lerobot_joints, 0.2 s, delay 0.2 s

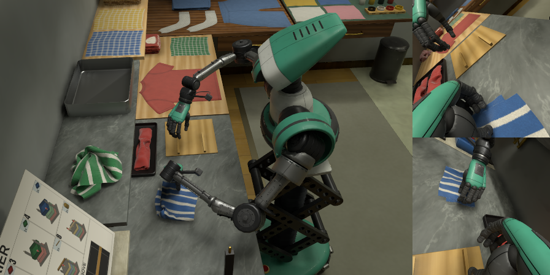R joints 59 75 -62 121 85 -50 -14, 453 -197 114, 0 0 -100, 58 81 0, 45, tips 15 17 124, 21 77 126, 4 77 125, -13 77 122, -27 79 109. L joints 48 29 -50 90 78 -74 -54, 477 29 26, -1 -2 -100, 7 100 -2, 30, tips 15 -24 124, 21 -70 125, 4 -69 125, -13 -70 122, -28 -72 110. Torso joints 248. Base. Camera 440 1083 1210, -6 -75 -66, -100 8 0
{"right_j1.pos": 59.1, "right_j2.pos": 74.9, "right_j3.pos": -62.1, "right_j4.pos": 120.8, "right_j5.pos": 85.2, "right_j6.pos": -50.2, "right_j7.pos": -13.8, "right_grip.pos": 47, "right_thumb_x.pos": 15.1, "right_thumb_y.pos": 17.1, "right_thumb_z.pos": 124.5, "right_index_x.pos": 21.1, "right_index_y.pos": 76.8, "right_index_z.pos": 125.5, "right_middle_x.pos": 3.7, "right_middle_y.pos": 76.7, "right_middle_z.pos": 125.3, "right_ring_x.pos": -12.6, "right_ring_y.pos": 77.5, "right_ring_z.pos": 121.8, "right_little_x.pos": -27.3, "right_little_y.pos": 79.3, "right_little_z.pos": 109.5, "left_j1.pos": 47.8, "left_j2.pos": 29.2, "left_j3.pos": -50.3, "left_j4.pos": 90.4, "left_j5.pos": 78.2, "left_j6.pos": -73.7, "left_j7.pos": -53.6, "left_grip.pos": 31, "left_thumb_x.pos": 14.9, "left_thumb_y.pos": -24.3, "left_thumb_z.pos": 124.5, "left_index_x.pos": 21.0, "left_index_y.pos": -69.5, "left_index_z.pos": 125.4, "left_middle_x.pos": 4.1, "left_middle_y.pos": -69.1, "left_middle_z.pos": 125.0, "left_ring_x.pos": -12.7, "left_ring_y.pos": -70.1, "left_ring_z.pos": 121.7, "left_little_x.pos": -27.9, "left_little_y.pos": -71.7, "left_little_z.pos": 109.6, "t1.pos": 247.7, "forward.pos": 0.0, "left.pos": 0.0, "turn_left.pos": 0.0}

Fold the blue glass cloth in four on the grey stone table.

{"right_j1.pos": 59.1, "right_j2.pos": 74.9, "right_j3.pos": -62.1, "right_j4.pos": 120.7, "right_j5.pos": 85.2, "right_j6.pos": -50.2, "right_j7.pos": -13.8, "right_grip.pos": 46, "right_thumb_x.pos": 14.7, "right_thumb_y.pos": 17.5, "right_thumb_z.pos": 124.5, "right_index_x.pos": 21.0, "right_index_y.pos": 77.3, "right_index_z.pos": 125.5, "right_middle_x.pos": 3.7, "right_middle_y.pos": 77.4, "right_middle_z.pos": 125.3, "right_ring_x.pos": -12.5, "right_ring_y.pos": 76.9, "right_ring_z.pos": 121.8, "right_little_x.pos": -27.4, "right_little_y.pos": 79.9, "right_little_z.pos": 109.5, "left_j1.pos": 47.5, "left_j2.pos": 29.1, "left_j3.pos": -50.4, "left_j4.pos": 90.0, "left_j5.pos": 78.1, "left_j6.pos": -73.2, "left_j7.pos": -54.2, "left_grip.pos": 31, "left_thumb_x.pos": 15.2, "left_thumb_y.pos": -24.6, "left_thumb_z.pos": 124.8, "left_index_x.pos": 21.2, "left_index_y.pos": -69.7, "left_index_z.pos": 125.3, "left_middle_x.pos": 4.1, "left_middle_y.pos": -68.9, "left_middle_z.pos": 125.1, "left_ring_x.pos": -12.7, "left_ring_y.pos": -70.0, "left_ring_z.pos": 121.8, "left_little_x.pos": -27.8, "left_little_y.pos": -71.5, "left_little_z.pos": 109.5, "t1.pos": 247.7, "forward.pos": -0.1, "left.pos": 0.0, "turn_left.pos": 0.0}
